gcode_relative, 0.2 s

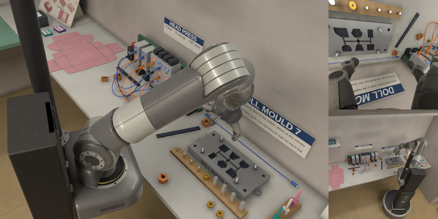R 581 185 219, 15 37 -92, -37 88 29, 136, tips 0 -80 176, 30 125 157, 0 79 178, -30 125 157. Base. Camera -22 -604 1107, 30 69 -66, 94 -35 6

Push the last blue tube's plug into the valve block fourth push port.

G91 G1 X19.7 Y-49.0 Z-0.3 A0.5 B0.2 C0.3 S136.2
